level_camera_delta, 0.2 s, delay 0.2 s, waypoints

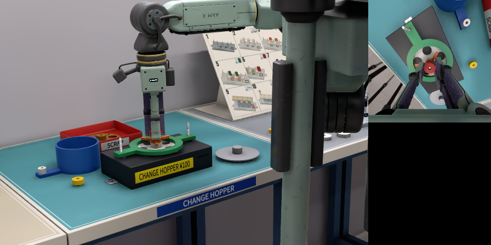R -77 382 1280, 0 100 0, -11 0 99, 23. Base. Camera 479, -1 28 96, 100 3 0

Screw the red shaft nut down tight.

R500500501501559500477 B500500500
